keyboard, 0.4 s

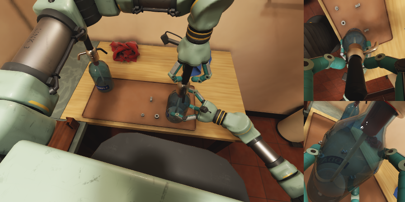R 131 547 348, -80 20 56, 57 -3 82, 106, tips 0 -72 145, 49 28 148, -47 29 147. L 114 370 333, 0 100 0, 1 0 100, 37, tips 0 27 133, 23 -13 133, -23 -13 133. Base. Head 14 57. Camera 1471, 0 84 54, 100 0 0

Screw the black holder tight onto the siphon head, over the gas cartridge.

R> x15 L> d2 w1 q49 x1
